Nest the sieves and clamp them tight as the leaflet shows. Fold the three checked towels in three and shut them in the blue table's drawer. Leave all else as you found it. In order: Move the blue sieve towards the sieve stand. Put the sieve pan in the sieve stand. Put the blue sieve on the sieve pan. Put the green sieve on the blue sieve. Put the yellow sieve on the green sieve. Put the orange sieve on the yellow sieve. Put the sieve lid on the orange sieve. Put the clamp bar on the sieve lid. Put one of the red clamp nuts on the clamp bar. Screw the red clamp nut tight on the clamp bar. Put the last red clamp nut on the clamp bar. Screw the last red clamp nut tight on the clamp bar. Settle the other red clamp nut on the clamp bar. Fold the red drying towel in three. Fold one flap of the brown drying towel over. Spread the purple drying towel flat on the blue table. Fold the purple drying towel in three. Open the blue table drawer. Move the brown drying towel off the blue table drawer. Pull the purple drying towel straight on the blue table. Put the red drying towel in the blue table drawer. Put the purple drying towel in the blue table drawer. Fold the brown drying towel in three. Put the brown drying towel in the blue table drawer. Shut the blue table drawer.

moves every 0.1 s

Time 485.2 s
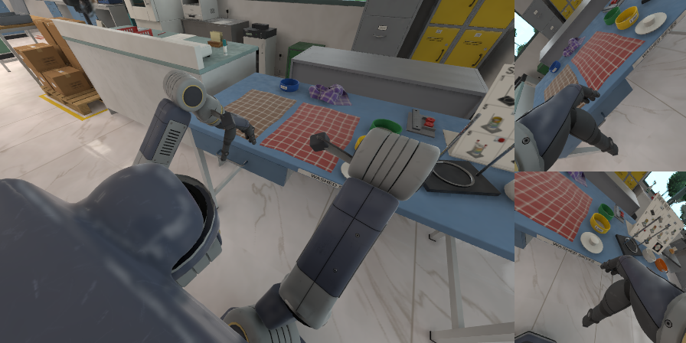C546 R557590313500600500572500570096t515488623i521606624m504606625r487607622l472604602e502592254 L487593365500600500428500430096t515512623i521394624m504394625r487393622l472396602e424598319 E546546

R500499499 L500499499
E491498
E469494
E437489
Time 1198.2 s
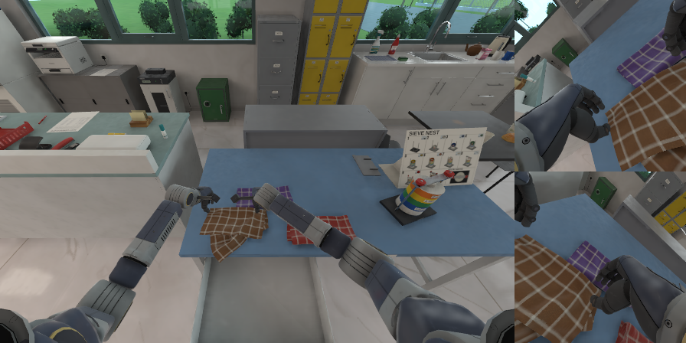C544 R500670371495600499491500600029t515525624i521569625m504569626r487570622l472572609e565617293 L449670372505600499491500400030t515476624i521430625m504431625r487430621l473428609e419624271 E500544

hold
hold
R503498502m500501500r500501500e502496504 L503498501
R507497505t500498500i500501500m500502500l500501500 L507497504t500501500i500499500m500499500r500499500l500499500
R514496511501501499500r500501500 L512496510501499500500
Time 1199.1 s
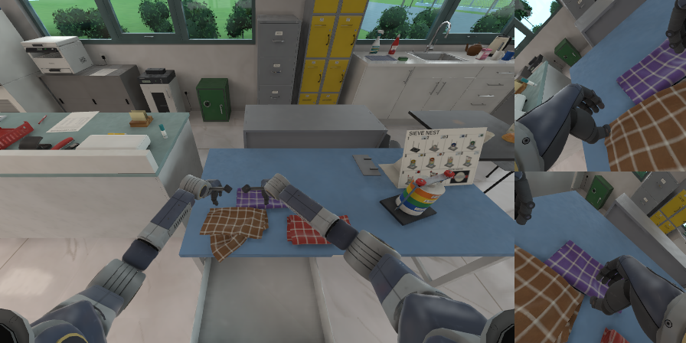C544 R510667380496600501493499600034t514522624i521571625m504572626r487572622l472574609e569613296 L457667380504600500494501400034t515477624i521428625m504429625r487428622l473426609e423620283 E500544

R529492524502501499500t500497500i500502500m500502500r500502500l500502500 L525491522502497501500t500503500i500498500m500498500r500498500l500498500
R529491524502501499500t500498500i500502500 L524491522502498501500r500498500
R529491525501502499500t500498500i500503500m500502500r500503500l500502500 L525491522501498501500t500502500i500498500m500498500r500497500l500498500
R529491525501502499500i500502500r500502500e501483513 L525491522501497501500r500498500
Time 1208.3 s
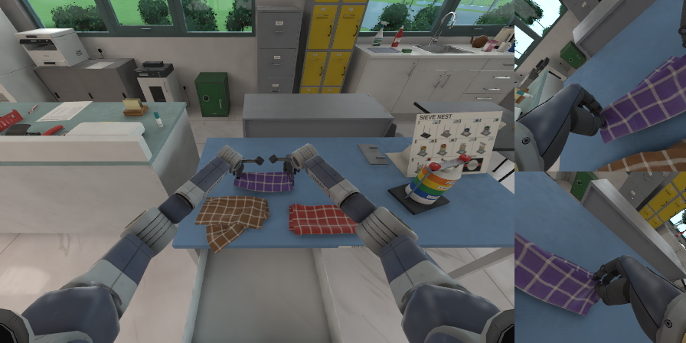C544 R537649402500600504500496600000t518550620i530556625m504556626r487550621l472553609e574601303 L482649400500600505500505400000t514455621i516441625m503443625r487449622l472446609e438602305 E500544

R500475494497500500500r500499500 L500475496497500500500
R501478494498500500500 L500477497497500500500t506471484
R501483495498500500500l501499500 L500483497
R500489497 L501488498
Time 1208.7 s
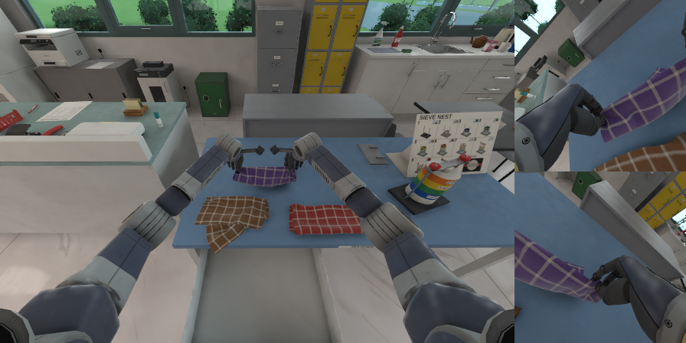C544 R537640400500600500500500600000t516550620i530555625m502556625r487549621l472552610e576598305 L482640399500600501500501400000t514455621i516441625m503443625r487449622l472446609e438599307 E500544

R499493498 L500494498499500500500m501511496
Ll500501500
hold
Lm502511495r500501500
Lt506471483
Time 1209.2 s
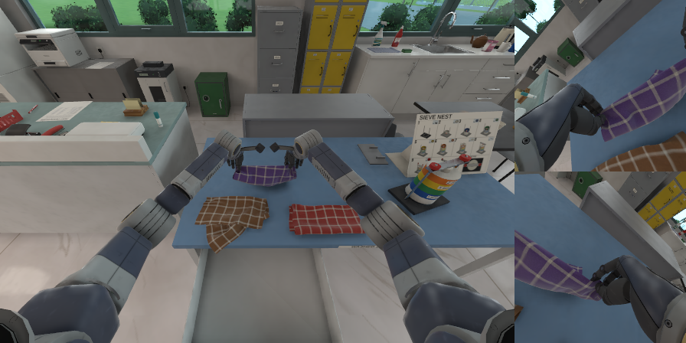C544 R537639400500600500500500600000t516550620i530555625m502556625r487549621l473551609e576597305 L482639399500600500500500400000t514455621i516441626m503443625r487449622l472447609e438598307 E500544

hold
Li503524490
hold
R500500499 L499500499
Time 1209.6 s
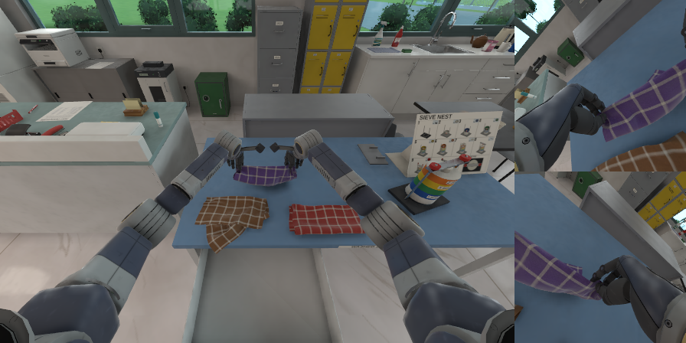C544 R537639400500600500500500600000t516550620i530555625m502556625r487549621l473551609e576597305 L482639399500600500500500400000t517454621i524442626m504444625r487449622l472447609e438598307 E500544

R499502499 L498501499t503471483m501511495l500501500
R497505498 L497504498t503471483
R496508498 L496508497
R495511499 L495511497r500501500
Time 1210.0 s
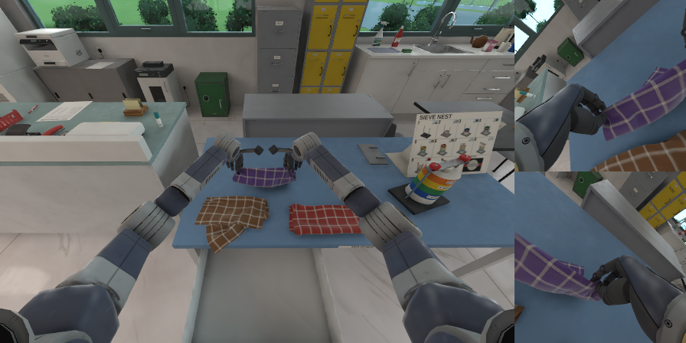C544 R536642400500600500500500600000t516550620i530555625m502556625r487549621l473551609e575598305 L481641398500600500500500400000t517454622i524442626m505445625r487449622l472448609e437599306 E500544

R494513499 L494513498
R494514499 L494514498
R493514499 L494515498
R494514500 L494514499
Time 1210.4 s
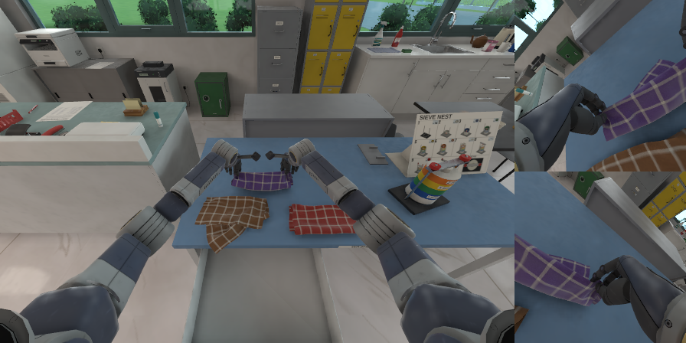C544 R534647400500600500500500600000t516550620i530555625m502556625r487549621l473551609e573600304 L479647398500600500500500400000t517454622i524442626m505445625r487450622l472448609e437602305 E500544

R495513501 L494513499
R495512502 L494512500
R495511502 L495512501
R495511502 L496511502
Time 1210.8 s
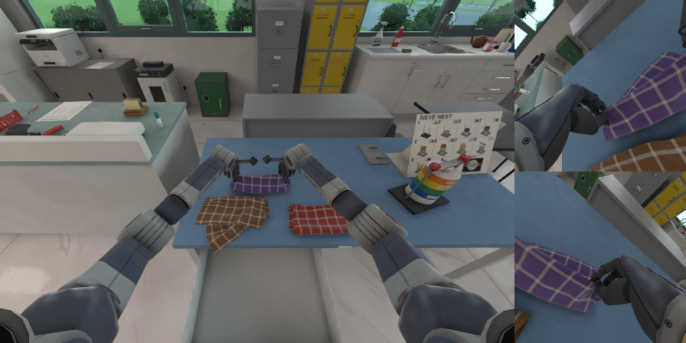C544 R531654401500600500500500600000t516550620i530555625m502556625r487549621l473551609e569601305 L476654399500600500500500400000t517454622i524442626m505445625r487450622l472448609e437604304 E500544

R496511503 L496511502
R497510504 L496510503
R497510504 L496510502501500500500
R497510503501500500500 L496510502
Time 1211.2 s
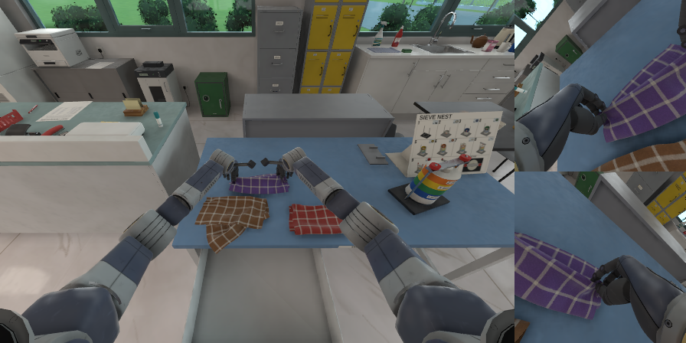C544 R530659403500600500500500600000t516550620i530555625m502556625r487549621l473551609e565600306 L474659401500600500500500400000t517454622i524442626m505445625r487450622l472448609e438604303 E500544

R498509503 L497510502501500500500
R498509503502500500500 L498509502502500500500
R499509503 L498509502
R499509502502500500500 L499509502501500500500
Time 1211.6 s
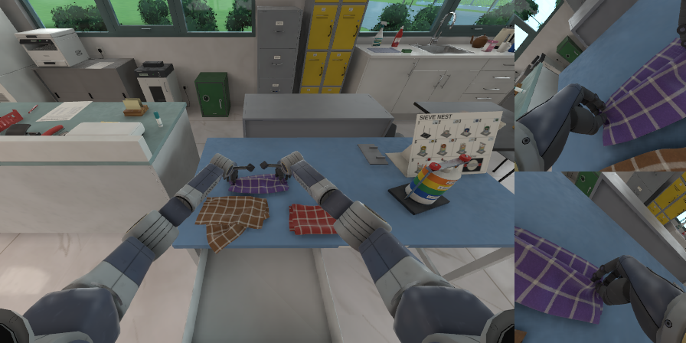C544 R529663406500600502500498600000t516550620i530555625m502556625r487549621l473551609e562600307 L473663402500600502500502400000t517454622i524442626m505445625r487450622l472448609e439605303 E500544

R499507502 L499508502501500500500
R501507500 L498506501
R500504500 L499504500501500500500
R501503500m502487494 L499504499
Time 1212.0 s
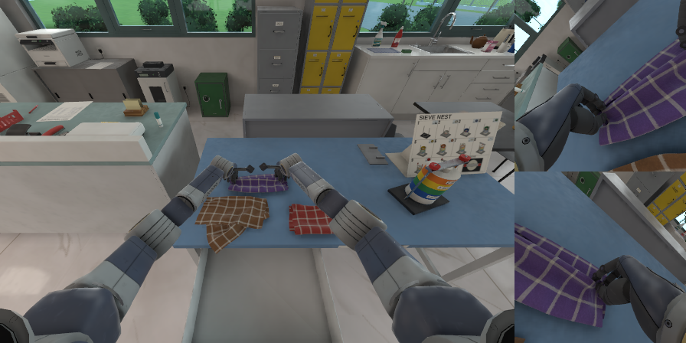C544 R528665407500600503500497600000t516551620i530555625m502556626r487549621l473551609e559600308 L473665404500600504500504400000t517454621i525442626m505445625r487450622l472448609e441604304 E500544

R501502499
Rt504524486 L499503499
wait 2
Ri489481492
hold
